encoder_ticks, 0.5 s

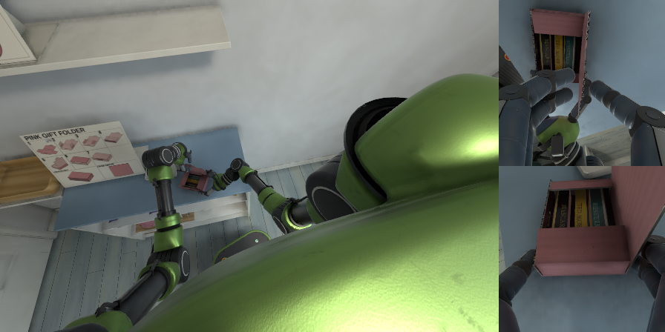R joints -5 1 73 66 -82 6, 511 0 21, 56 64 -53, 76 -65 3, 86, tips 0 -52 145, 12 52 146, -12 52 147. L joints -18 11 100 19 -69 155, 570 19 159, 8 -7 -99, 73 -68 11, 16, tips 0 17 145, 12 -16 146, -12 -16 146. Torso joints 707. Base. Camera 88 -33 893, 40 -23 -89, -51 -86 0
1988,2054,2880,2802,1117,2116,86,0,-52,145,12,52,146,-12,52,147,1842,2173,3185,2263,1267,3815,16,0,17,145,12,-16,146,-12,-16,146,707,0,0,2048

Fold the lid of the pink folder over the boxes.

1988,2055,2877,2802,1119,2115,71,0,-32,145,12,38,146,-12,32,146,1841,2171,3180,2263,1274,3813,6,0,14,145,12,-13,146,-12,-14,146,706,0,0,2048
